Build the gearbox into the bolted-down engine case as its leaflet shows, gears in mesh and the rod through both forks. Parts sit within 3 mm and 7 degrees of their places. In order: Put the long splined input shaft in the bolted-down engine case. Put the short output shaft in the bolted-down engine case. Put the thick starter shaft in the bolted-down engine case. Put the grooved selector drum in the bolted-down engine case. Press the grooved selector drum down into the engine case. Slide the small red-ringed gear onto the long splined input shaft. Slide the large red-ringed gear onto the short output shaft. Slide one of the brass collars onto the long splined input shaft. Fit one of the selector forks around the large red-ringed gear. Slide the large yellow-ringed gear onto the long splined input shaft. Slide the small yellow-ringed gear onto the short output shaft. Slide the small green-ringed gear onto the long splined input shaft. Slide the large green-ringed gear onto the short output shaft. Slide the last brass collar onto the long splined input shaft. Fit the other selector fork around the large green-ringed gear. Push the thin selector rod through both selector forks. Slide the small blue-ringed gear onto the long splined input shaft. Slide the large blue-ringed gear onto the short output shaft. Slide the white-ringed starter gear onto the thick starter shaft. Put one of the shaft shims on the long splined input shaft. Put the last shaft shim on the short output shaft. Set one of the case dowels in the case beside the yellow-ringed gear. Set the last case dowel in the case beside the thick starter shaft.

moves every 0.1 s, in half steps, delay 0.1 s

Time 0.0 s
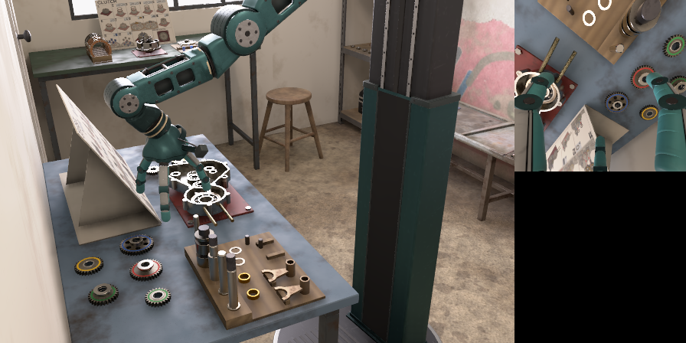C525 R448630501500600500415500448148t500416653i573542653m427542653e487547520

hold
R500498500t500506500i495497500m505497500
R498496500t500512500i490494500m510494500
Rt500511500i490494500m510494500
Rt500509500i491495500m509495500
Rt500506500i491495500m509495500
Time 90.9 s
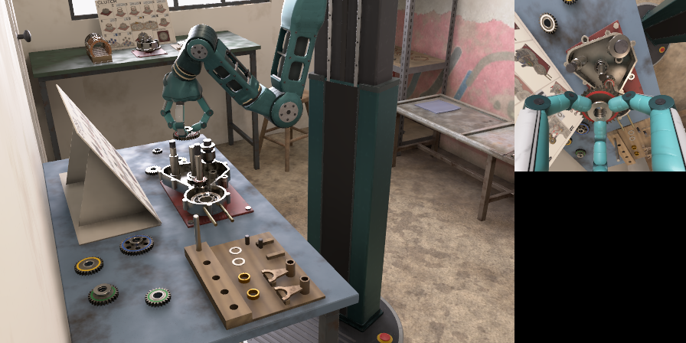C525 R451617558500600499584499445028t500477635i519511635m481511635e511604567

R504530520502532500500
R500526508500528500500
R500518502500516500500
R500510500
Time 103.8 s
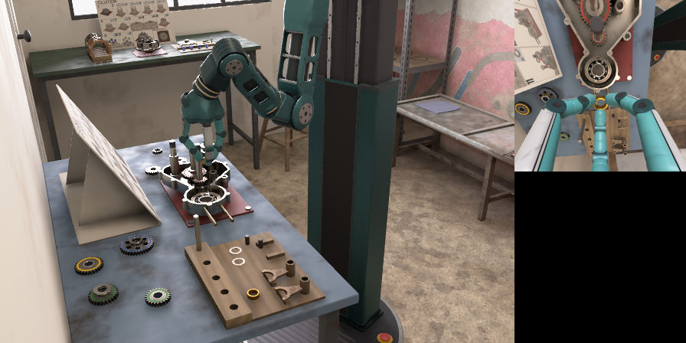C525 R466620529501600500597499476018t500483652i515509652m485509652e517605562

R467476596
R473482583
R479494561500498500500
R487506539
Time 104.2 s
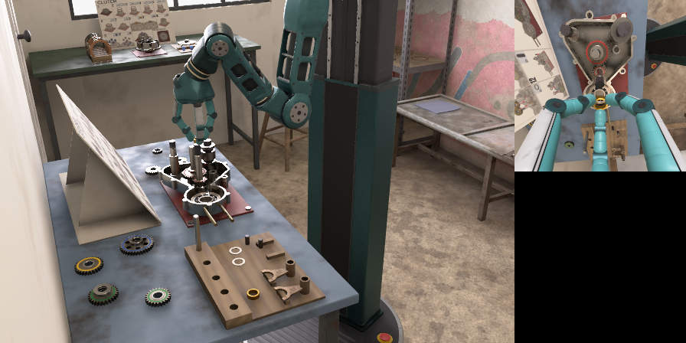C525 R459615549501600500597499476018t500483652i515509652m485509652e515605567

R494510520502498502500
R497508507
hold
R500502500500500500500
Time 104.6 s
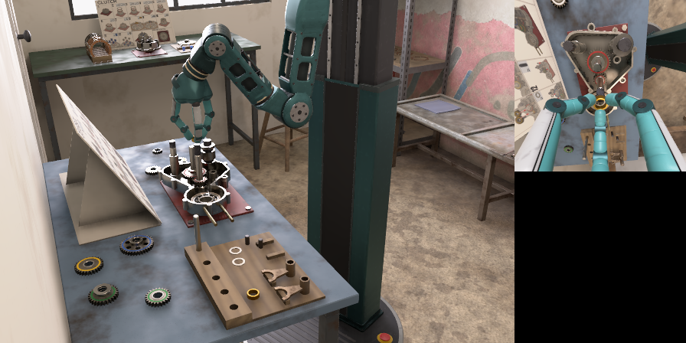C525 R457617554500600501597500477018t500483652i515509652m485509652e517605569

hold
hold
Rt500507497i489494494m511494495
hold
hold
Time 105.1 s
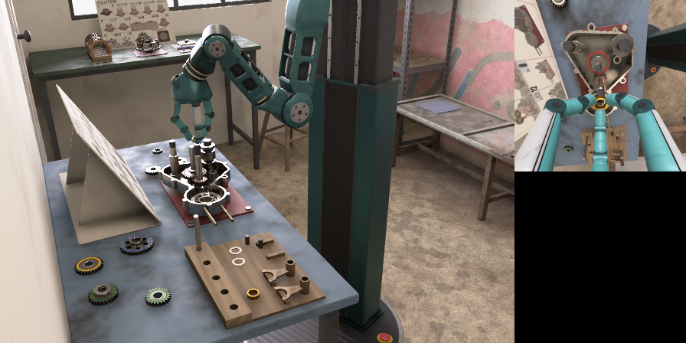C525 R457617554500600501597500477018t500483652i515509652m485509652e517606569

R500506500
R500514502
R502520502
R502524500
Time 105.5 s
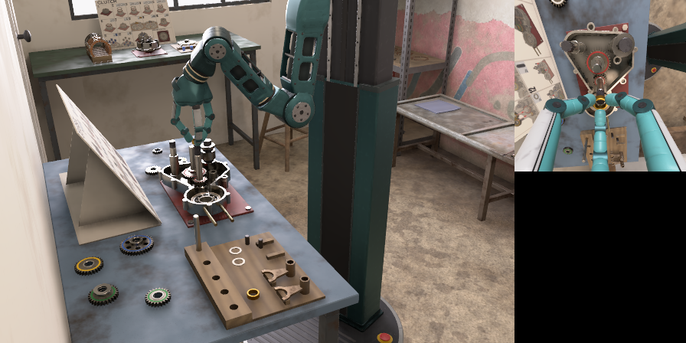C525 R457619554500600501597500477018t500483652i515509652m485509652e518606569

R500542498
R500560500
R500572500
R500574500
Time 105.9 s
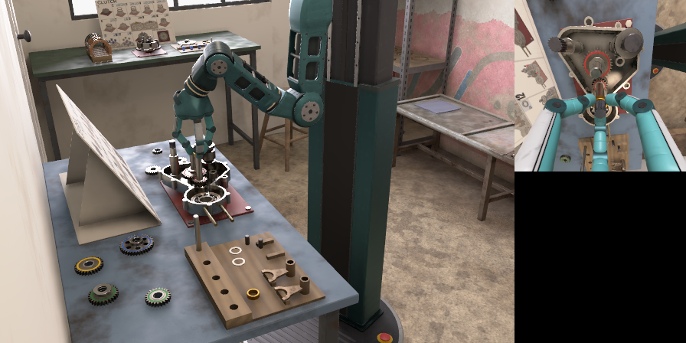C525 R457629554501600501597499477018t500483652i515509652m485509652e524606572

R500564500
R500548500
R500534500
R500526500
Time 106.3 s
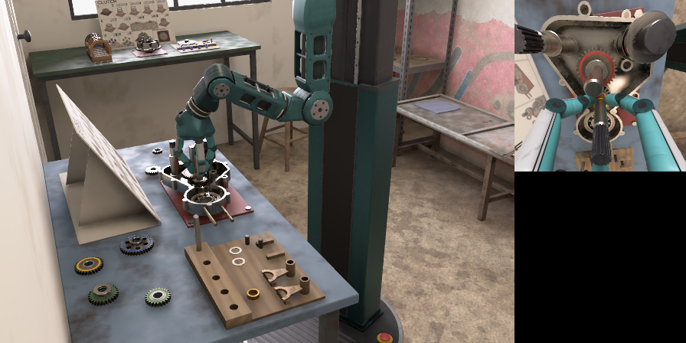C525 R457641554501600501597499477018t500483652i515509652m485509652e530606575

R500514500
hold
hold
Rt500504499i495497498m506497498
Rt500501500i500500501m501500500
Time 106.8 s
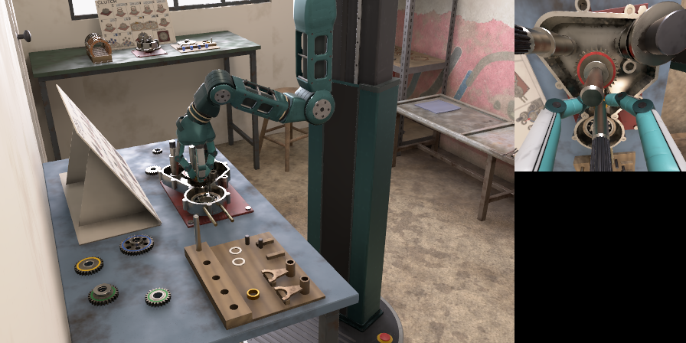C525 R457643554500600501597500477019t500483652i515509652m485509652e531606575

Rt500499500i501500500m499500500
Rt500499499i501501499m499501499
Rt500498499i502501499m498501499
Rt500497500i502501500m498501500
Ri502501500m498501500
R500500500
R500494500t500499500m499501500
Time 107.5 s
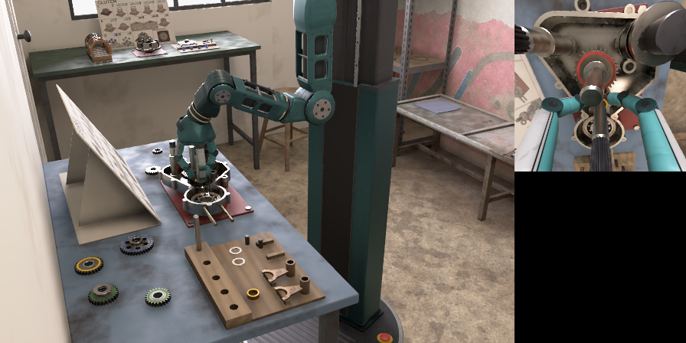C525 R457644554500600501597500477026t500478652i519511652m482511652e531606575

R500480500t500499500
R500458500
R500434500
R500418500
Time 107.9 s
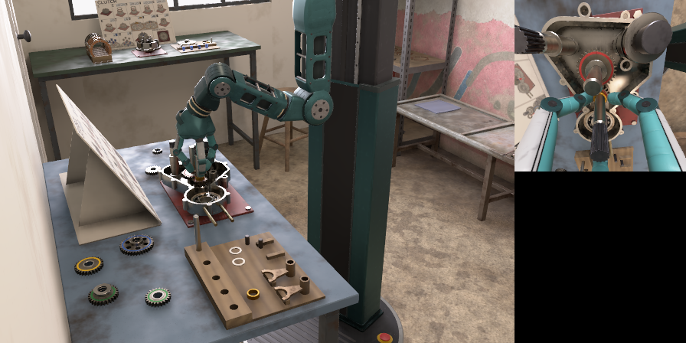C525 R457638554500600501597500477028t500478652i519511652m481511652e530606575

R500414500
R500422500
R500436500
R500458500
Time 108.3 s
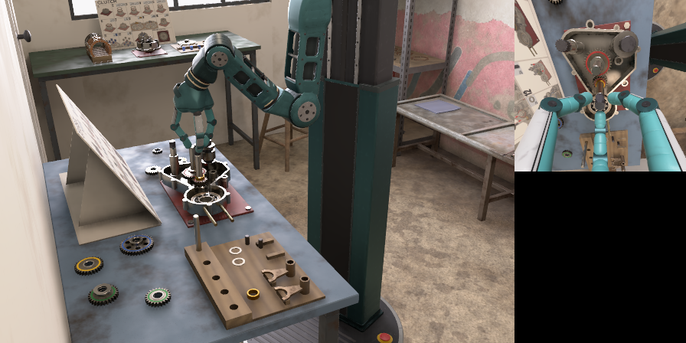C525 R457621554500600500597500477028t500477652i519511652m481511652e522606571

hold
R498500500
R500514500
R500516500
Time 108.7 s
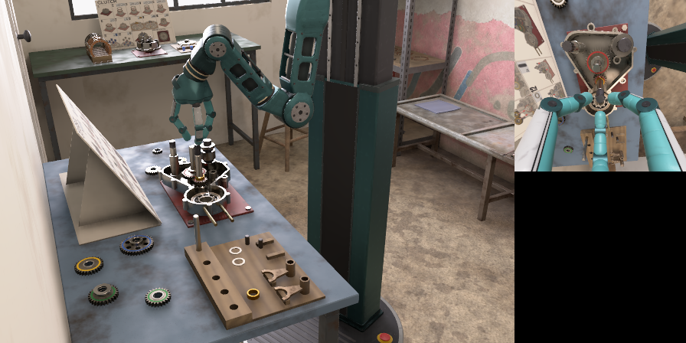C525 R457618554500600501597500477028t500477652i519511652m481511652e517606569

R500510500
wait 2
Ri501501501m499501501
Rt500491503i508505503m492505503
Rt500471506i525515506m475515506
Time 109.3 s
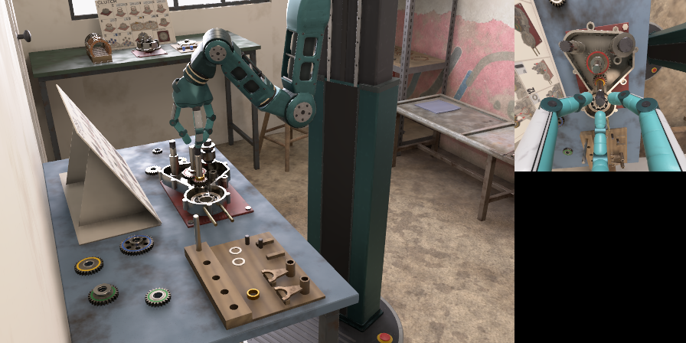C525 R457619554500600501597500477028t500477652i519511652m481511652e519606570

Rt500455504i540523503m458524503
Rt500454498i542525498m456525497
Rt500467494i531518494m470518494
Rt500482495
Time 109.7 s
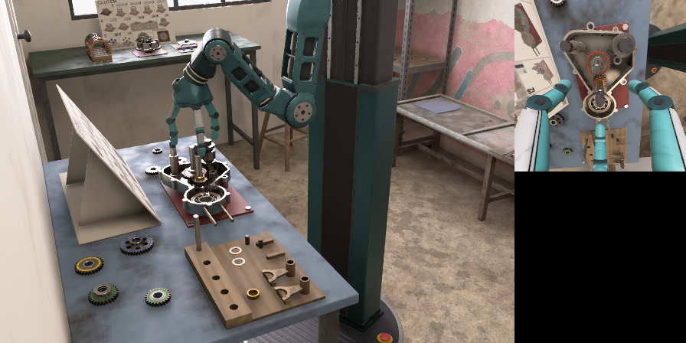C525 R457619554500600501597500477100t500441658i550529658m449529658e519606570

hold
hold
hold
R506492489t500506500i497498500m502499500
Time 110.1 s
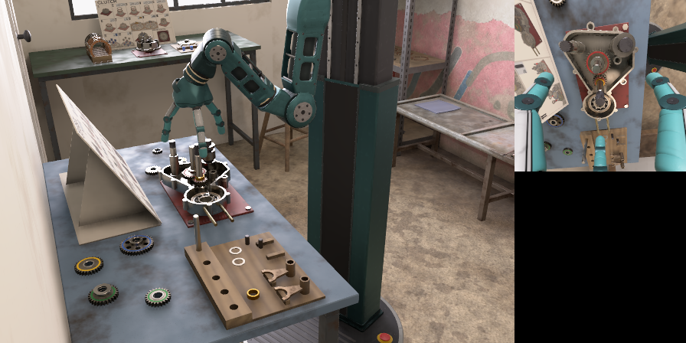C525 R457619554500600501597500477148t500415653i572542652m428542653e519606570

R515484473t500514500i492496500m507496500
R530488445500498500500i489494500m510494500
R546500420500494500500t500509500i490494500m509495500
R555510406500488500500t500505500i490494500m509495500
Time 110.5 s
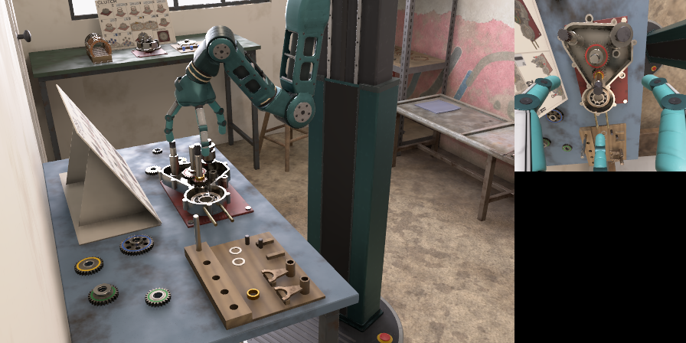C525 R460617549500600501597500477132t500427653i565537653m434538653e518606568

R559514401500484498500t500504500i490494500m509495500
R557516404498482498500t500504500i490494500m509495500
R555514404498480498500t500506500i490494500m509495500
R557516402498480498500t500508500i490494500m509495500
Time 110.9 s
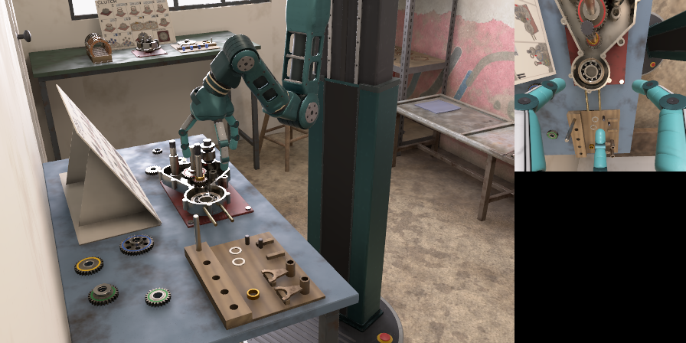C525 R472620529500600501599500487110t500434653i552530653m445531653e521606565

R558516399498480498500t500508500i490494500m509495500
R558516399498482498500t500508500i490494497m510494500
R558514399500486498500t500508500i490494492m510494497
R558514399500488498500t500508500i490494488m510494492
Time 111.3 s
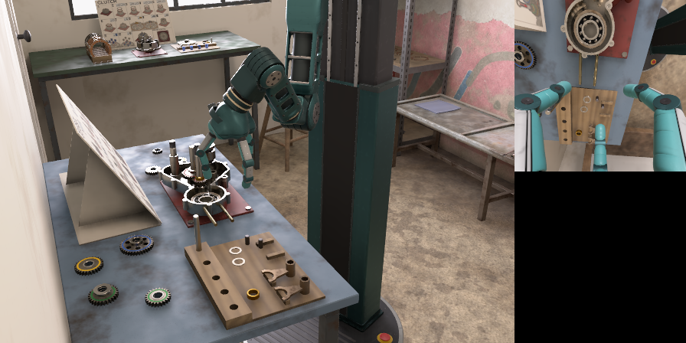C525 R484623509500600501600500501086t500443653i540523652m456525653e521605558

R558514399498490498500t500509499i490494487m510494487
R558516399498496498500t500512494i490494492m510494487
R556516400498504498500t500512490i491495496m510494492
R556516400498508500500t500511487m509495496
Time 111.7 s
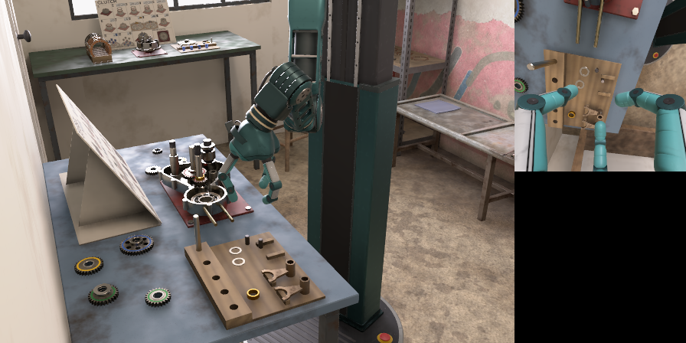C525 R496626488500600501600500508056t500456651i527515638m470517640e523601545

R557518402498510500500t500512489i496498499m507496498
R557524402498516498500t500509494m504498499
R555532406498520498500t500507498m502499500
R546542420498516498500t500505499
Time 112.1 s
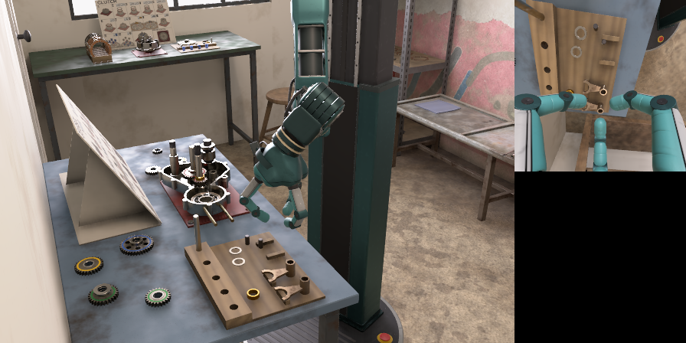C525 R508630468500600501600500500034t500471637i521512636m479512636e527594530

R537550436498508500500t500504500
R521546461t500498500i497498499m503498499
R511538482t500502500i499500500m501500500
R503526495t500502500
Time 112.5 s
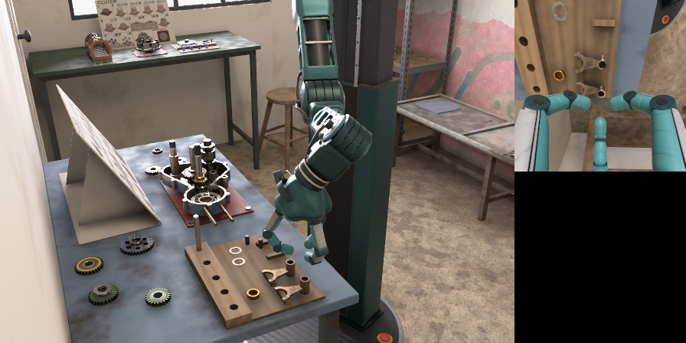C525 R516640454500600500600501492030t500475637i520511636m480511636e530586518

R502514498
hold
hold
R498500500
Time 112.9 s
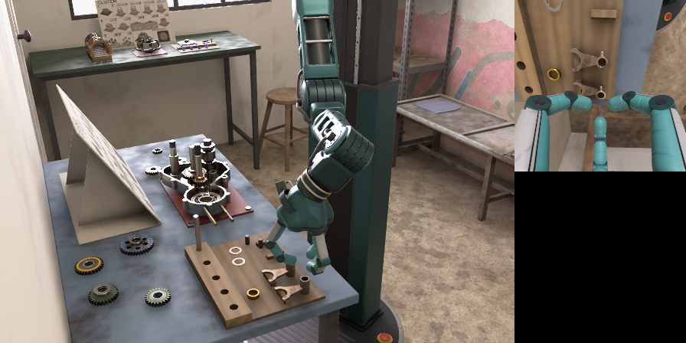C525 R517643453500600500600500492028t500477637i519511636m481511636e531586518

hold
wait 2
R500514502
R500530502
R501542504502500500500
